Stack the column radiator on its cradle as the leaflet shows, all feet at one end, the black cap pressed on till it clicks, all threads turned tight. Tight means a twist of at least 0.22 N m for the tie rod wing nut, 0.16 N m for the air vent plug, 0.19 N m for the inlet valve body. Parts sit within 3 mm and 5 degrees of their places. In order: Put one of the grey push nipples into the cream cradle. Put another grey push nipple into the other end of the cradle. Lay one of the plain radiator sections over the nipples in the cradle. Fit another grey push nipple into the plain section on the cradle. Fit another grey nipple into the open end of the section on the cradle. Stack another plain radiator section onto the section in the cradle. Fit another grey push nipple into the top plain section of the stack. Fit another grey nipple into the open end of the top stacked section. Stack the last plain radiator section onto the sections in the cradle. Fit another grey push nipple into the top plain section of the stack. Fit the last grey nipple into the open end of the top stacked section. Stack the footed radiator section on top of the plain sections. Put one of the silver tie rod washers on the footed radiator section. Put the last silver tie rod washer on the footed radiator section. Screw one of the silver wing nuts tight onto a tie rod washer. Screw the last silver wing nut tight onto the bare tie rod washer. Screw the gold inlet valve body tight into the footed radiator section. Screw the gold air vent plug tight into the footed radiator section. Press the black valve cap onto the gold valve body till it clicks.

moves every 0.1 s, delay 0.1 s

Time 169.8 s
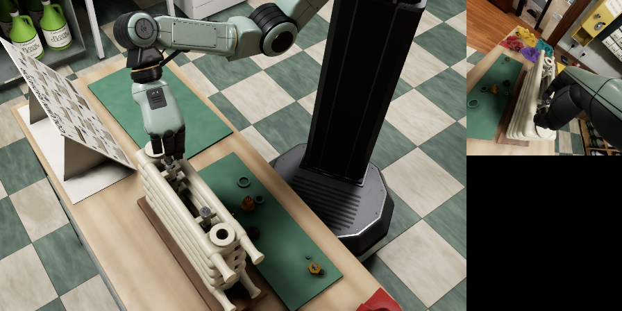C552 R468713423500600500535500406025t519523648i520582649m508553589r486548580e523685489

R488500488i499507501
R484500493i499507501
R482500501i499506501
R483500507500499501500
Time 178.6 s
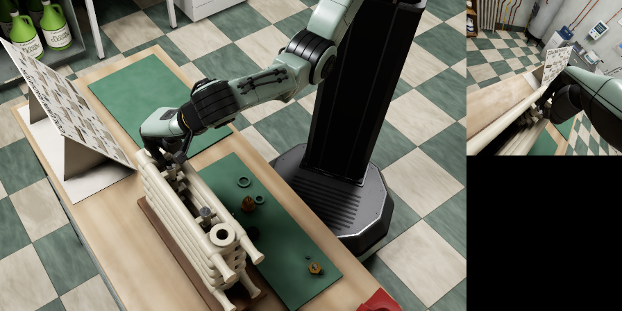C552 R465713414500600500419500558000t504545645i524566648m508552588r486549578e543684464

Rm500500502r500500502
R502504501500503500500t515496504
Rt518495504i497508502
R502504501t522494505i497510503
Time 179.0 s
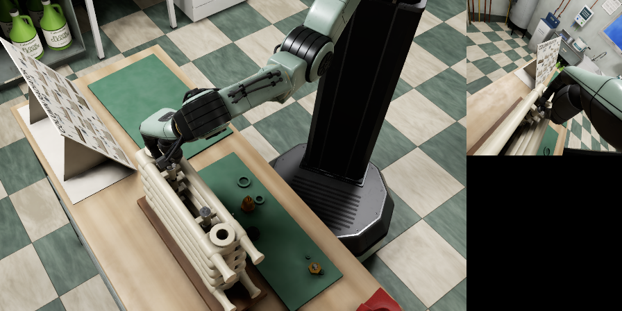C552 R464713414500600500429500570000t500545645i524565648m508552589r486549580e541679461

R502504501500501499500i496512503
R502504501500496499500t524489505i495517503
R503504502500490499500t527483504i494522502
R503503502500488500500t530479503i493527501
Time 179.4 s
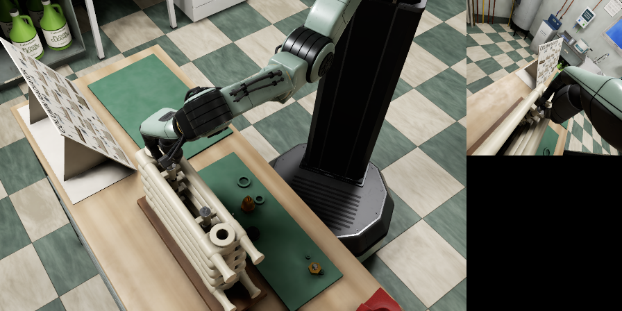C552 R465713414500600500426500567000t501546645i524566649m508552590r486549580e542680462

R503503501501487500500t530477503i492529501
R503500501501488500500t530476504i490532502
R503498502500490500500t531476504i489533503
R500498505500490500500t509496501i492522500
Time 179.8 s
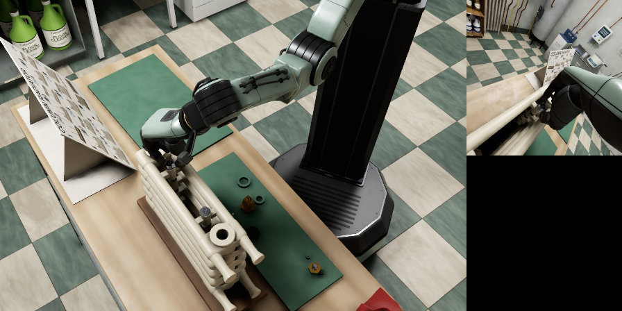C552 R466713413500600500412500548021t522527648i520581649m508552590r486549580e545687466

R500495503500489500500t490500501i499497500
R503489503500492500500t486503501i501488500
R506483503500495500500t490502500i502488500
R513486506500492501500t495502500i501493500
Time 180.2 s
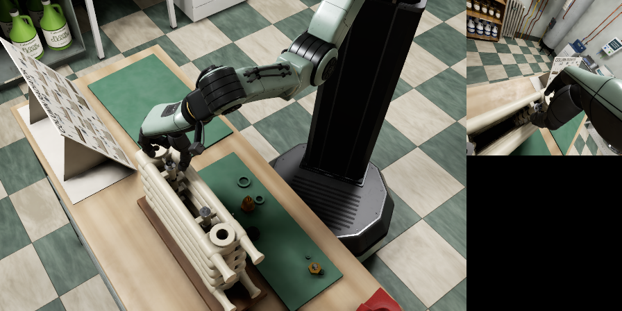C552 R466711415500600500406500534033t524521649i518596650m508552590r486549580e546690469

R520492510501487501500
R525499512502484501500
R528503513501483501500
R529508511501482501500
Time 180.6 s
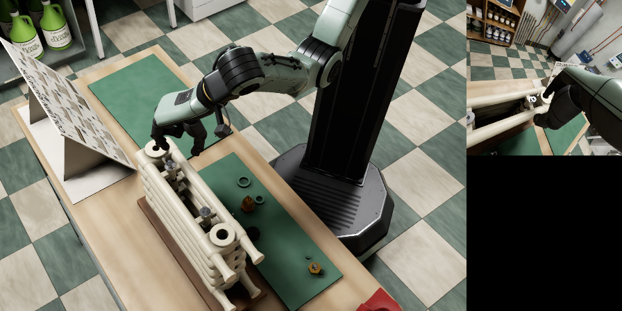C552 R474707419498600501402498517028t519523649i519589650m508552590r486549580e551696474

R528511509502481500500
R526514507502481500500
R524515506501482500500
R521518505501482500500
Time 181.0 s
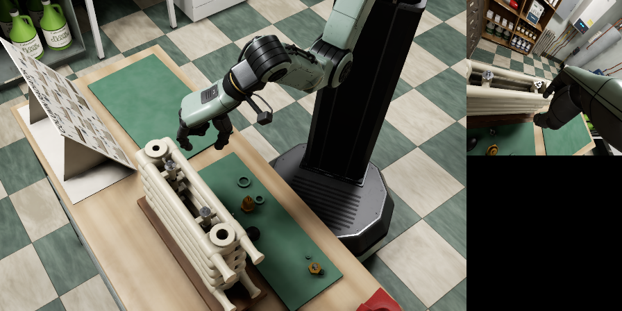C552 R486711423496600503401496489028t519523649i519589650m508552590r486549580e560706484

R518520503501482500500
R516522500501482500500
R513523498501482500500
R511525497501482500500
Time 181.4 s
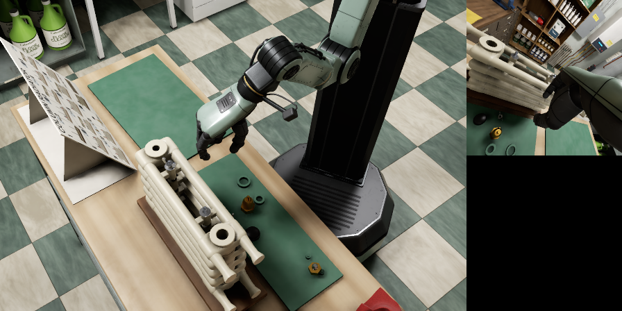C552 R495719424494600503408496462028t519523649i519589650m508552590r486549580e567712494

R509526497501482500500
R508526496501481501500
R506525494500481501500
R506526493500482500500
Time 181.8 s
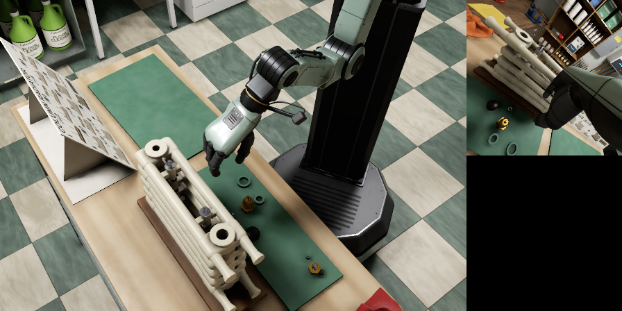C552 R499731423492600504422496437028t519523649i519589650m508552590r486549580e572715502

R505526493501482501500
R504527493501482501500
R503527492500482501500
R502527491500482500500
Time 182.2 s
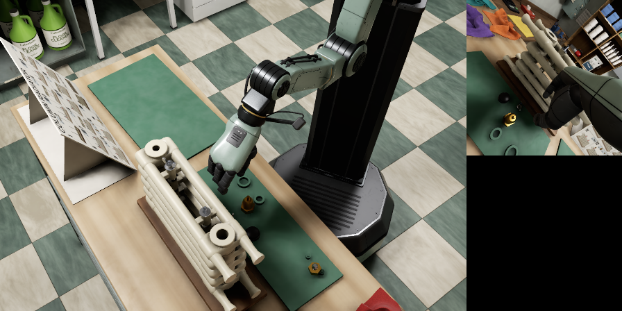C552 R501742420490599503443497418028t519523649i519589650m508552590r486549580e574717505

R500528490500482500500
R497530488500483500500
R496532488501485500500
R497529492501491500500
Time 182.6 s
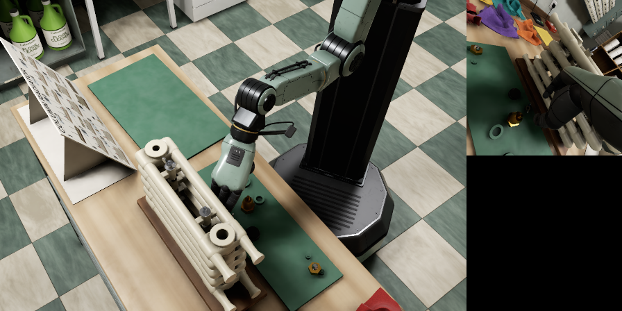C552 R501755415489599501467498406028t519523649i519589650m508552590r486549580e571716505

R499522496500497500500
R500511499499499500500
hold
hold
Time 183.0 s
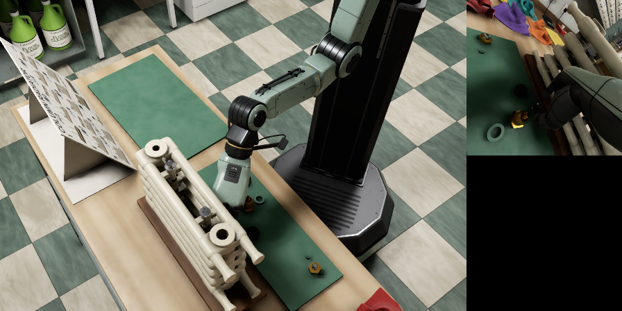C552 R500764413489599501476499403028t519523649i519589650m508552590r486549580e570715503

hold
R500509500
R500517501
R501518501
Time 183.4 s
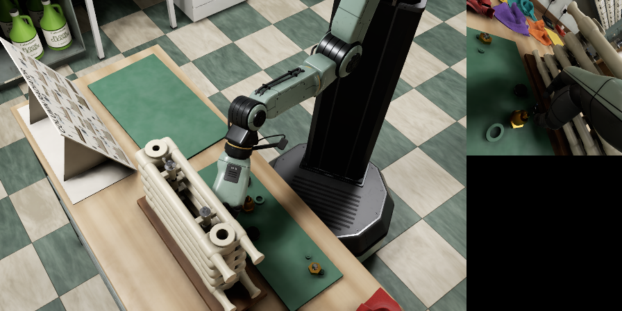C552 R500766413489599501476498403028t519523649i519589650m508552590r486549580e570715504

R500514500t500501500i500497500
R500509500t500504500i500494500
R500504500t500505500
R500501500t501505500i501494500
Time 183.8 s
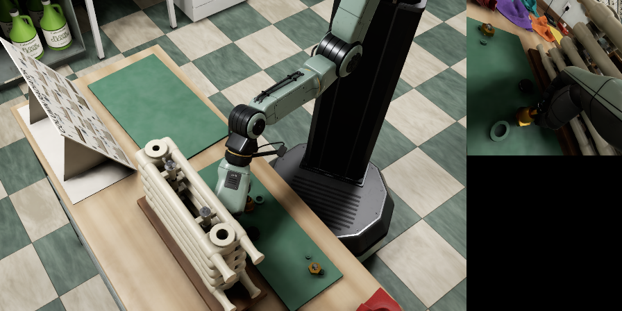C552 R500772413489599501476498403026t519524649i519586650m508552590r486549580e570716504

Rt500505500i501494500
Rt500505500i501494500
Rt500504499i500495499
Rt501511497i501488497m500500497r500500497
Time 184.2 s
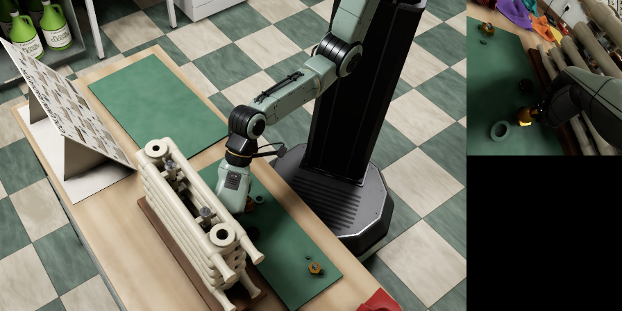C552 R500772413489599501476498403019t519529649i520581651m508552590r486549580e570716504

Rt502519495i503481494m500499496
Rt502521495i503480494r500500496
Rt502522495i504479494m500500496r500500497
R500496500t502522494i503480494m500500496r500500497
R501491500m500500496r500500497
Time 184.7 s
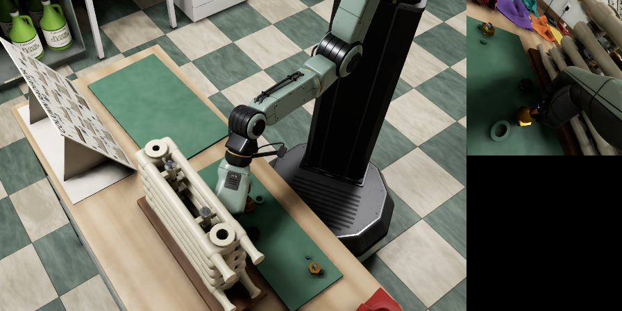C552 R500772413489599501476498403017t520530649i521580650m508552584r486549575e570716504

R501483501m500500496r500501497
R502475502500497500500
R505465504499491501500i503479494m500500496r500501497
R508457505499486502500
